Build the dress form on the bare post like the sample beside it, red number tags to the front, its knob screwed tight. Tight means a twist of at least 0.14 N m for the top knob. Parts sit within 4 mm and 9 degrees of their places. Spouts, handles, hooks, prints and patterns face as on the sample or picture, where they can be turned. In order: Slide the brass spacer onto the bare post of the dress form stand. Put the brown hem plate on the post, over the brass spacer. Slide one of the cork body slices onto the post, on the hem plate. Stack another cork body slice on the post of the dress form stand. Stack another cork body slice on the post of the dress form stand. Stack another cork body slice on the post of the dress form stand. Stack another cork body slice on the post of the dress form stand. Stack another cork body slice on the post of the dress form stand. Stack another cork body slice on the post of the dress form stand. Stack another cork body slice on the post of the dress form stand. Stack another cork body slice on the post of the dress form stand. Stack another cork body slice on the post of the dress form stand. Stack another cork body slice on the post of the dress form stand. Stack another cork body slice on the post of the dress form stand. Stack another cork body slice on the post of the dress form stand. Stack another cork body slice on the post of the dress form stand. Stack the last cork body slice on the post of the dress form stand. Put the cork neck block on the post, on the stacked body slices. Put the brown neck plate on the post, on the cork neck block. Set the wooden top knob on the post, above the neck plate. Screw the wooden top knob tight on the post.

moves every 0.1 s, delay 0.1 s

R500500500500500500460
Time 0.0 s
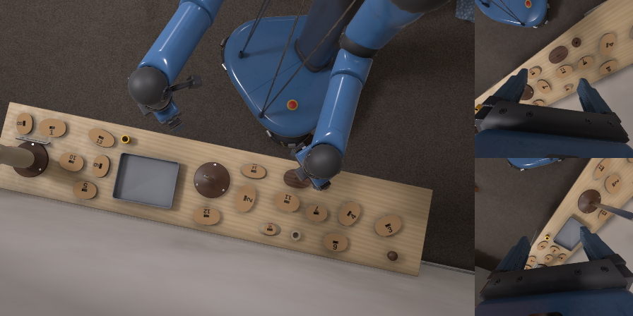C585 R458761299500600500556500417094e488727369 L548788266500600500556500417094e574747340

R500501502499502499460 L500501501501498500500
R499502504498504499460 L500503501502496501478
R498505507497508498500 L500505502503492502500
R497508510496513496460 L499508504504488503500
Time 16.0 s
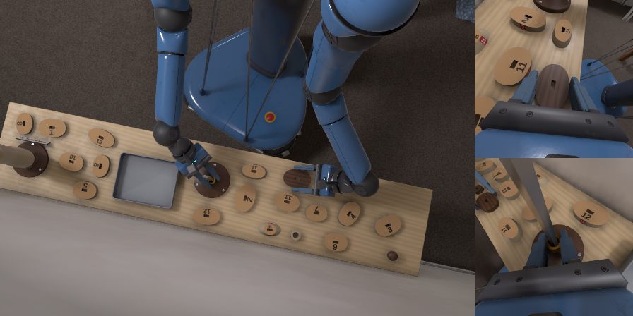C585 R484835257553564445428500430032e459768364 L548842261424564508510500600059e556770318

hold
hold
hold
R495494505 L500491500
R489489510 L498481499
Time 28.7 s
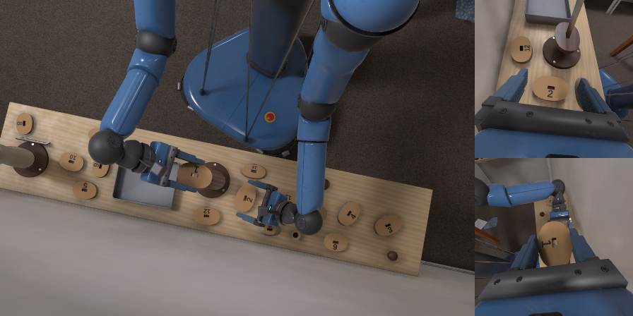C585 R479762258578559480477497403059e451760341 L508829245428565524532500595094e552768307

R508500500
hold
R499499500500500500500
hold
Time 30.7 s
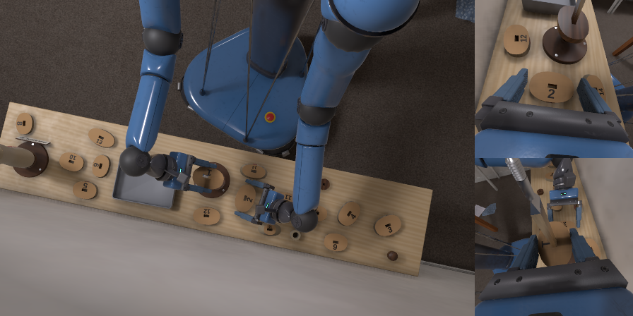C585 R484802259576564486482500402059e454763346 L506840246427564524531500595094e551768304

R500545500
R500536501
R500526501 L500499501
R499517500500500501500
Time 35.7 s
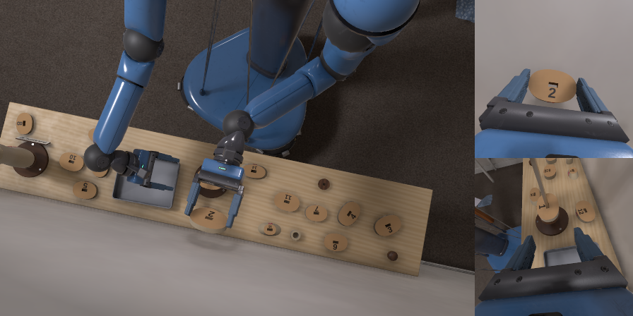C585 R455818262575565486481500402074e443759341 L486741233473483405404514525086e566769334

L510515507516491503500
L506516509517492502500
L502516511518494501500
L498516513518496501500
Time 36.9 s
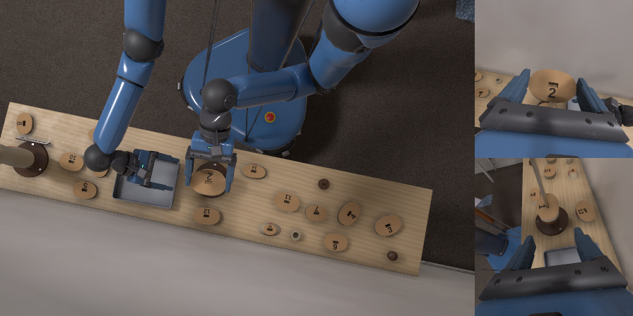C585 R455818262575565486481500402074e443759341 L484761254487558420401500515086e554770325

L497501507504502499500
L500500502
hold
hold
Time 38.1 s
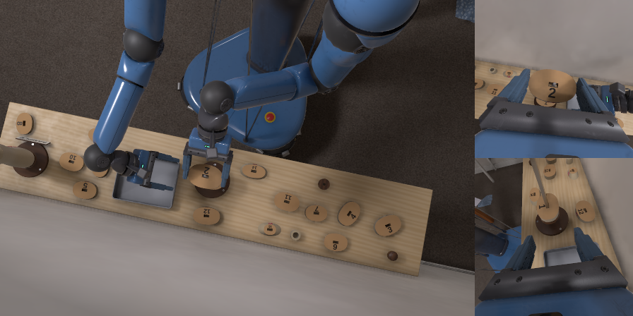C585 R455818262575565486481500402074e443759341 L482772257485564425402500519086e557770326

L500539500
L500548500
L500553500
L500554501
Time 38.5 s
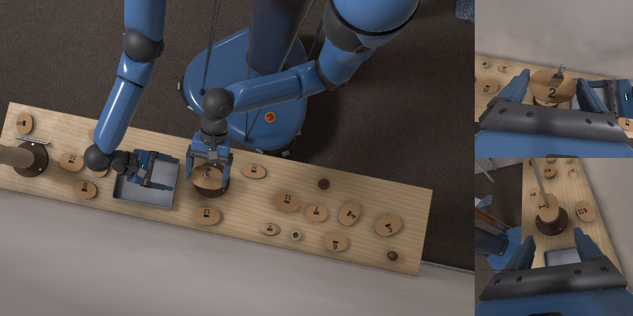C585 R455818262575565486481500402074e443759341 L481789256486564425402500519086e563769328

L500553501
L500550501
L500541500
L500531500
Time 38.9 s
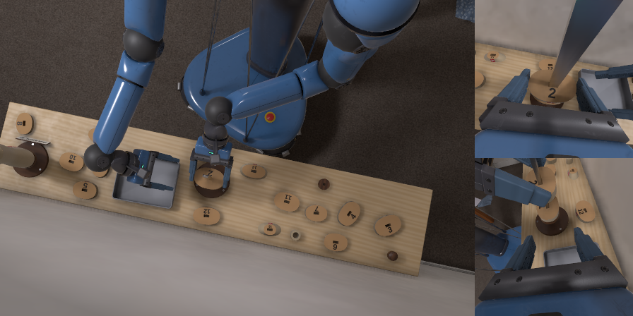C585 R455818262575565486481500402074e443759341 L481812257485564425402500519086e565769329

L501520500
L500512501500500500510
L500505501
hold
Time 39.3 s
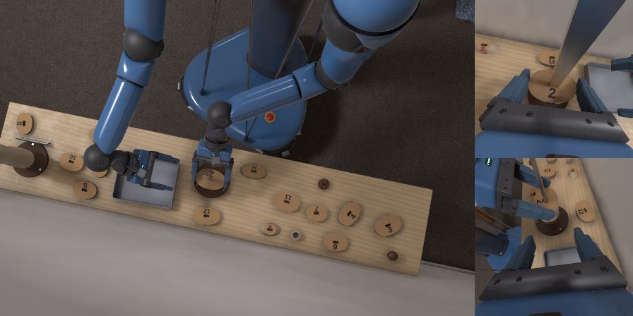C585 R455818262575565486481500402074e443759341 L482822256485564425402500519086e564769328

hold
L500500500
hold
hold
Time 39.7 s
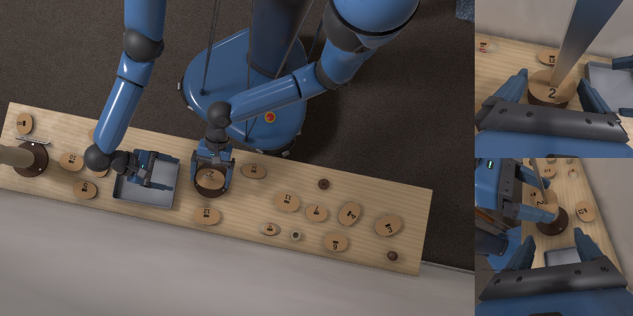C585 R455818262575565486481500402074e443759341 L481823257485564425402500519094e564769328

hold
L502494507
L503487514
L501477518
R501499501 L498468516499499500500
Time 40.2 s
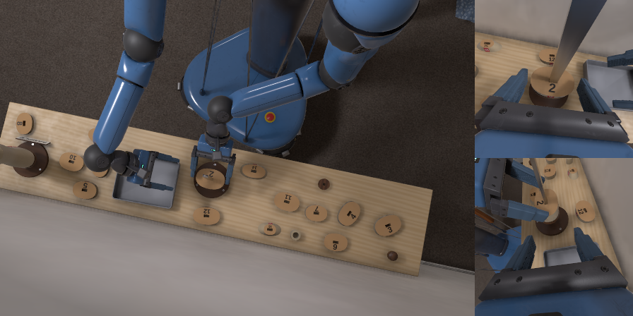C585 R455818262575565486481500402074e443759341 L482819261485564425402500519094e566769329

R504500503 L493458505
R507501506499501500500 L489451494498498499500
R510502509 L488448490498498499500
R513502512498501500500 L491447491498499500500
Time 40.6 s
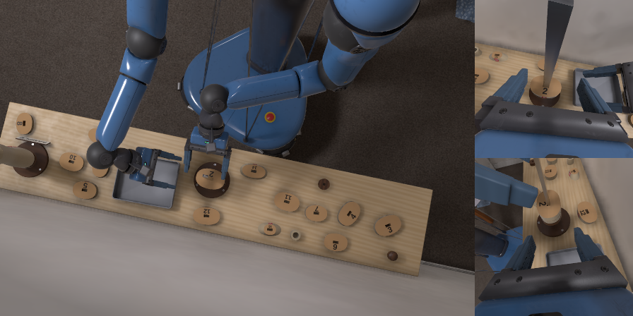C585 R457818263575565485481499402074e444760343 L479803262487563423402501517094e564769327

R516502515498501500500 L495446492499499500500
R519502518498501500500 L498445493499498500500
R522502519497501500500 L501445494
R523503520496501500500 L504445494499500501500
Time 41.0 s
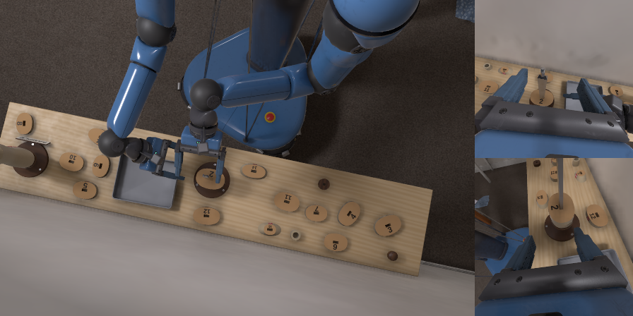C585 R465819270574564481479496402074e449765353 L477776258489562422401501515094e556770325

R523504521497502501500 L506446492497500503500
R523503521497502501500 L508446489495499504500
R523503521497501500500 L509447484493498506500
R522502521497501500500 L510449479490497508500
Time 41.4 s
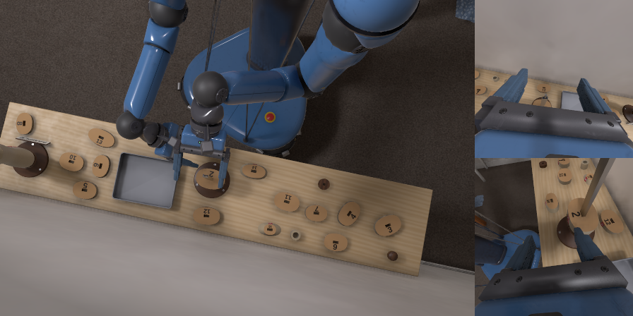C585 R475821280573564476477490403074e456769367 L480752254486557419401497515094e547770322

R521502519497501500500 L510453476487496509500
R520503517497501500500 L509458474484495509500
R517503515497501500500 L507463474483495509500
R514502513498501500500 L506466476483496508500
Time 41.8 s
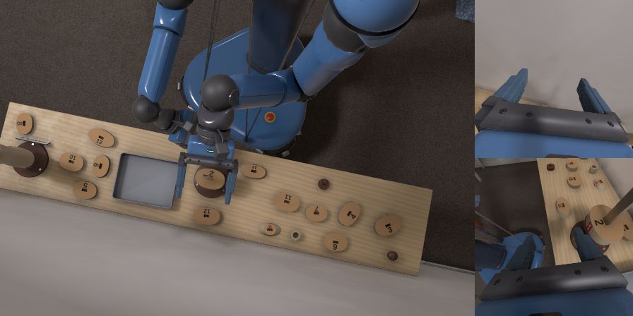C585 R483822287572563473475487404074e460770380 L484734245485540410401488511094e542769320

R511501511499501500500 L506467478483497508500
R508501508499501500500 L506467480482497507500
R504500504499500500500 L507467483482498506500
L507466485482499506500
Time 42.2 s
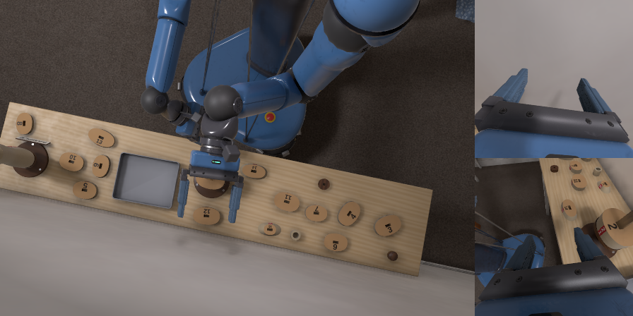C585 R488823292572563470474484405074e461770387 L487717234487511401403479510094e542769319

L507465487481499506500
L506466490481500505500
L505467494481501503500
L505466497481501502500
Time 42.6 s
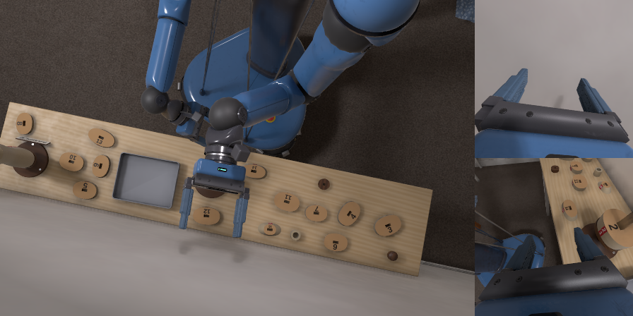C585 R488822292572563470474484405074e462770387 L490702229488482402404475517094e543769318

L504467499481502501500
L502469501482503501500
L500471504482504499500
L498473506482505498500
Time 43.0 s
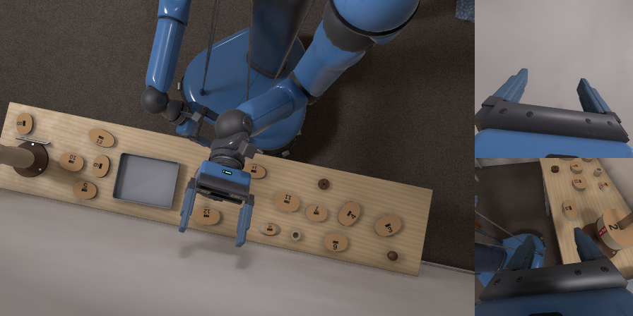C585 R488822292572563470474484405074e462770387 L491690229485458410405479525094e544769318

L497477508482505497500
L495480510482506495500
L492483511483507493500
L490487512484508492500
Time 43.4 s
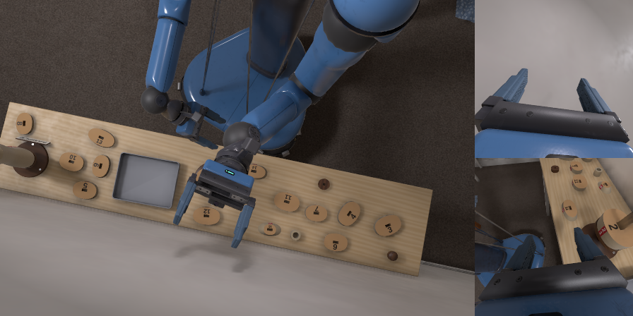C585 R488822292572563470474484405074e462770387 L490679232476437426407493536094e546770318

L488491513486508491500
L488495512487507491500
L493498508492505495500
L498499503
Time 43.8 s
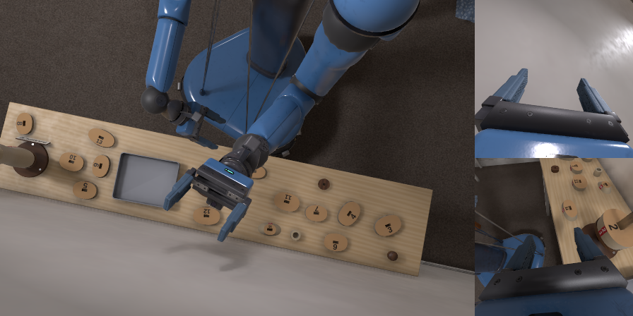C585 R488822292572563470474484405074e462770387 L485675237459427445412514546094e547770317

hold
hold
L495502504496503495500
L489505508492506490500
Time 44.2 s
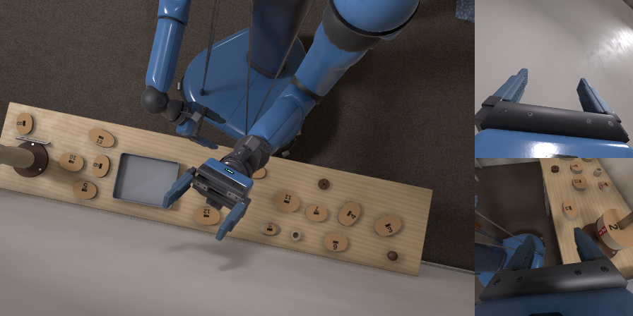C585 R488822292572563470474484405074e462770387 L484675238456427448414517548094e547770317

L487509509492508488500
L486513510493509486500
L485518510494509485500
L486522508495508484500
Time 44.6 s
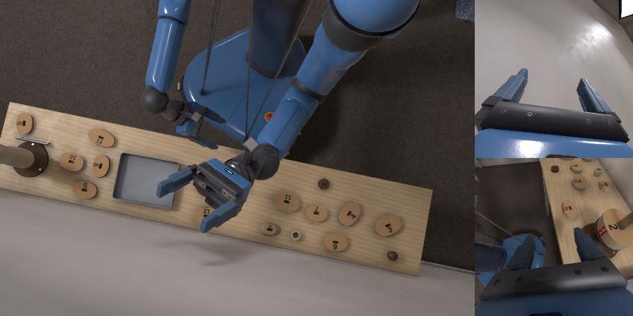C585 R488822292572563470474484405074e462770387 L479679242439431461424537553094e548770317

L488525507496508484500
L490528506497509483500
L492531505499508483500
L494534504500507483500
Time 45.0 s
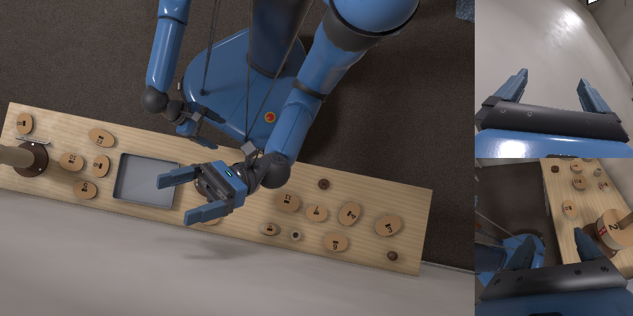C585 R488822292572563470474484405074e462770387 L473692245418449475446558560094e549770317

L496536503501507482500
L499537502503507482500
L502537502504506483500
L504539502504506483500
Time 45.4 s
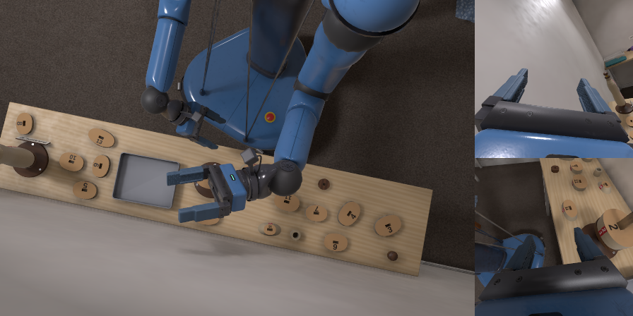C585 R488822292572563470474484405074e462770387 L471708246405473483469568567094e549770317

L507539503505506482500
L509539503507505482500
L512539502507504483500
L515538503508503483500
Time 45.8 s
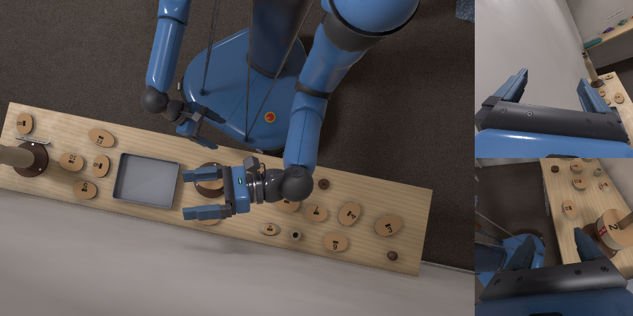C585 R488822292572563470474484405074e462770387 L475725247401500489492566575094e550770317

L516538503509503483500
L517538503509503483500
L518541501509503484500
L518544498510503484500
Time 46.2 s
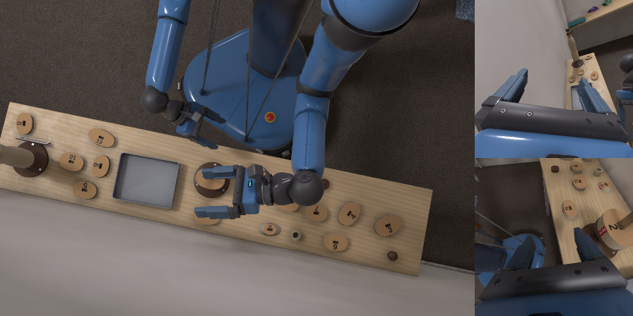C585 R488822292572563470474484405074e462770387 L482742249403526496511555583094e551770318

L516548495510503484500
L513551493510503485500
L510554492510504487500
L507555491509504489500
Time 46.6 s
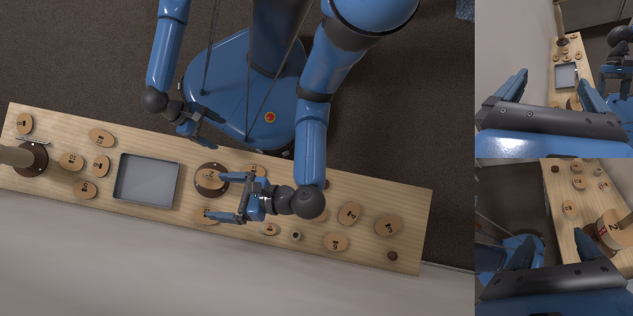C585 R488822292572563470474484405074e462770387 L489764246412546506525537590094e551770316

L503555492507504490500
L499555494506505491500
L498554498506506492500
L499555501505507493500
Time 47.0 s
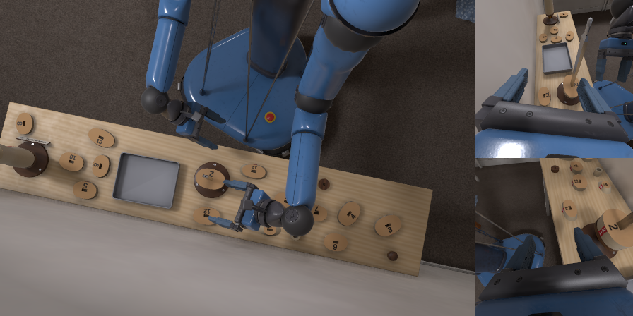C585 R488822292572563470474484405074e462770387 L490789243420557519536522591094e550769311

L500555506505508493500
L501554510505508493500
L502552514505508493500
L504548518505509493500
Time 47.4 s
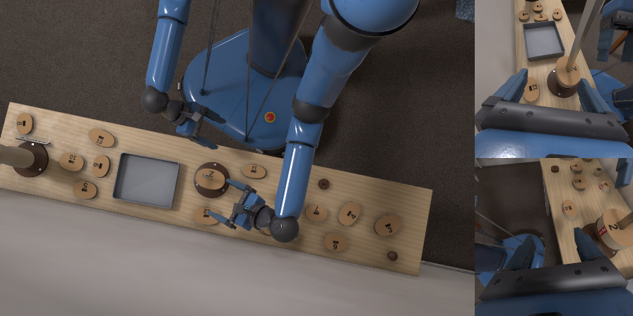C585 R488822292572563470474484405074e462770387 L490813247429562533549510587094e548768305

L505539517505508494500
L504527514503506496500
L502515508501503498500
L501505503501501499500
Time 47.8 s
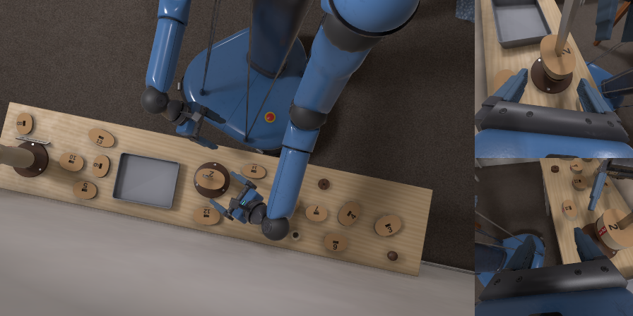C585 R488822292572563470474484405074e462770387 L491829253437564545559501581094e546767301

hold
hold
L500500500
B501502503
B502509512
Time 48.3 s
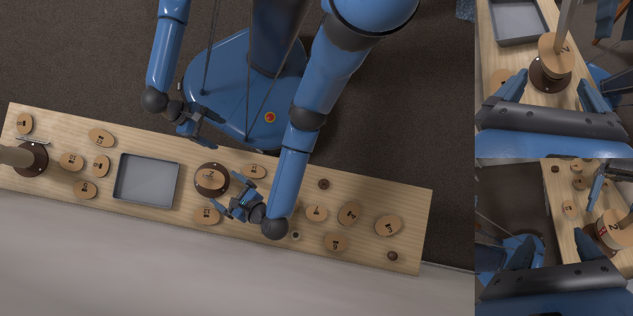C585 R488822292572563470474484405074e462770387 L491829254438564545559500581094e546767301

R501500500 B503519524
B504528536
B505536547
B506543557
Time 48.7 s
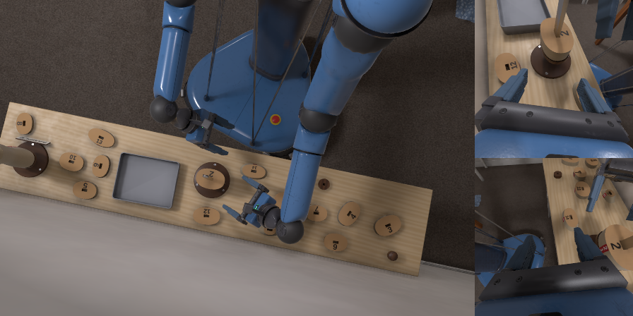C585 R498822287574562475481484403074e466770379 L504829248435564541553500585094e556767298

B507549564
B507553569
B507555573
B506556575
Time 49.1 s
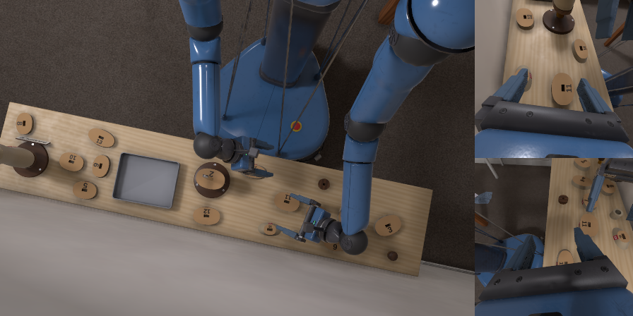C585 R527823273577563487497484401074e482770356 L539830236429564530539500592094e586767294

B506557575
B506556573
B507552570
B506547564
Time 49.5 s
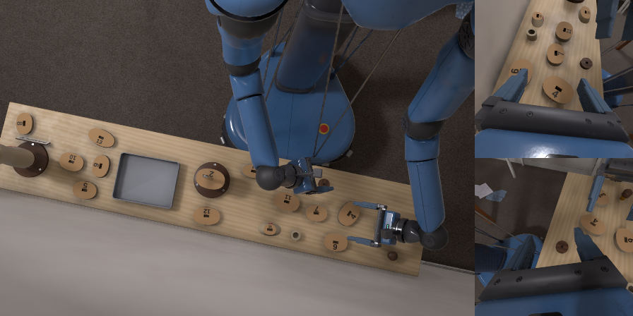C585 R575823263578563508522484404074e507770334 L596830230424564511514500599094e622767297

B506542555
B505535546
B504526536
B503518525
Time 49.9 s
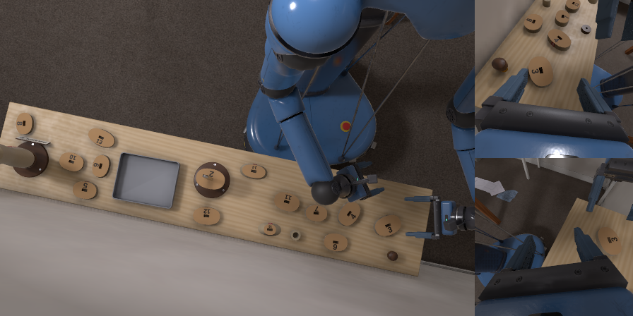C585 R608823263575563521539484409074e528770321 L634830234423564497496500600094e648767305

B502509512
hold
hold
R499501492501501500500 B500500500
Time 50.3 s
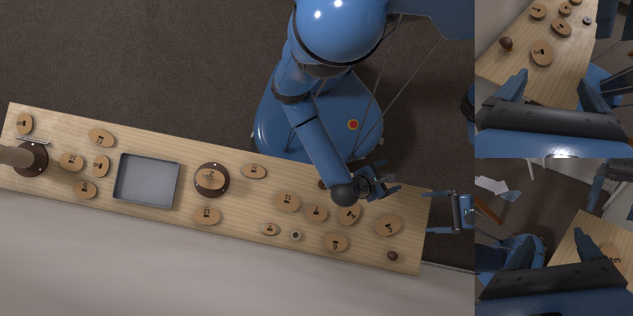C585 R617823264574563524543484411074e534770318 L644830237423564494492500600094e655767308

R502503483502502501500
R505505470503502502500
R506507460504503502500
R505508453505504502500
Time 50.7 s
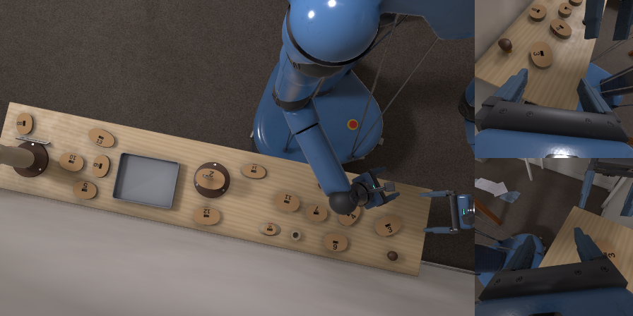C585 R616823259574563524541486410074e538770312 L643829237424564494492500600094e655767308

R504508451505505502500
R503508453505504503500
R503507457505504503500
R504505467503503502500
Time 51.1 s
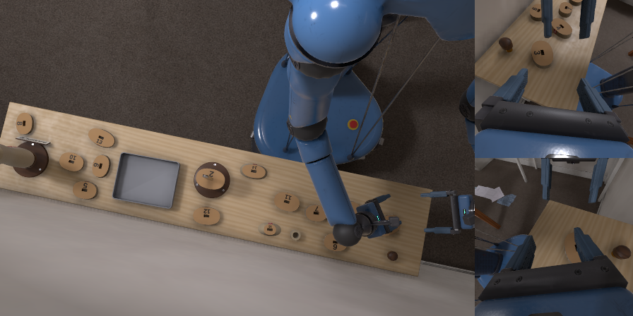C585 R619827238574563525536494407074e546767292 L644830236423564494492500600094e655767308

R503503479502502501500
R501502490
R500500497
hold
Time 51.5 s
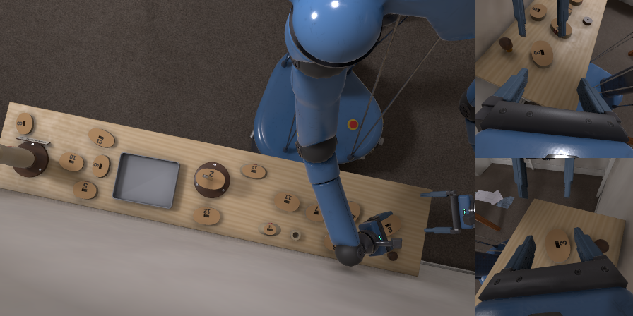C585 R621829225573563526533500406074e550763280 L644830236423564494492500600094e655767308

hold
hold
hold
R501500500
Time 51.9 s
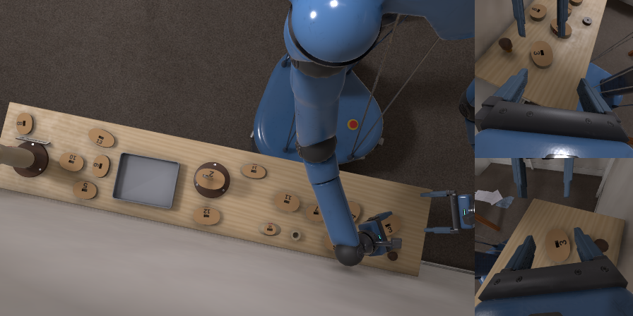C585 R621829226573564525533500406074e550763280 L644829237423564494492500600094e655767308

hold
hold
hold
R503507501
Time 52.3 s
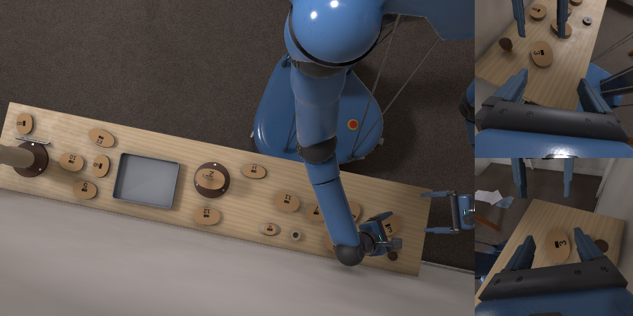C585 R621829225573564525533500406074e550763280 L644829237423564494492500600094e655767308

R505514502500500501500
R506519501
R505521501
R503518501
